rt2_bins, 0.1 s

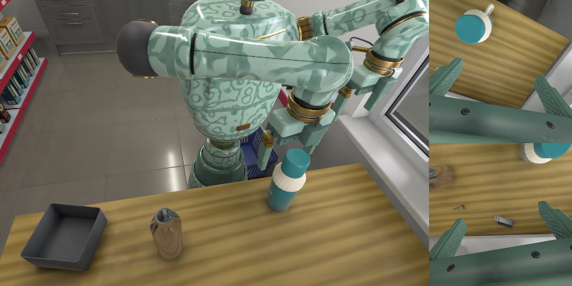R 477 -106 425, 0 0 -100, 0 100 0, 110. L 417 134 435, 0 0 -100, 0 100 0, 110. Base. Camera 716 -397 817, -61 30 -73, 39 92 5

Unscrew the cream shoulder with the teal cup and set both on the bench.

0 128 128 128 128 128 128 0 128 129 125 125 131 130 0 128 128 128
